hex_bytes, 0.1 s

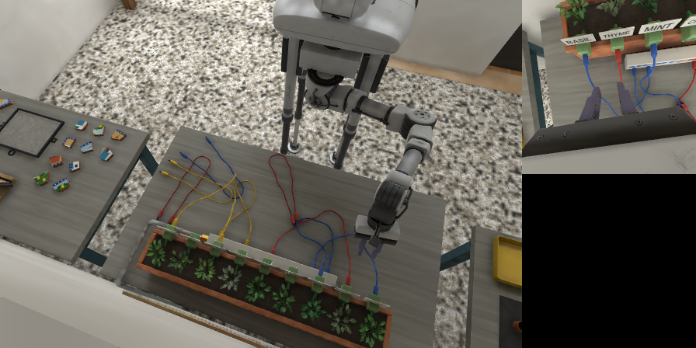R 287 959 231, -8 90 -42, -97 1 23, 30. Base. Camera 1169, -3 89 46, 100 3 0

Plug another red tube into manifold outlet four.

7189217DD83F7F278EBAD800800800
